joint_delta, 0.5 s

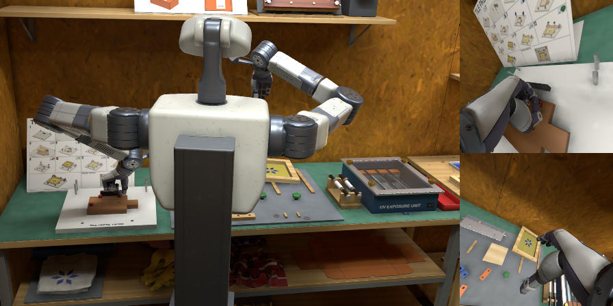R joints 91 33 -67 97 -119 94 -124, 611 -126 406, 0 0 -100, 100 0 0, 96, tips 15 -12 123, 21 106 124, 4 106 125, -13 107 122, -28 104 102. L joints 84 56 -123 105 38 -73 128, 504 377 43, 1 0 -100, -56 -83 -1, 0, tips 17 -39 105, 20 -51 106, 7 -43 68, -10 -41 61, -22 -40 55. Torso joints 821. Base. Camera -1139 -86 869, 93 3 -36, 4 -100 4

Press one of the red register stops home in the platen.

R499500500501500499500500 L476486500471494520504500t502492497i501507497m500499495r500498495l501499497 T499 B500500500
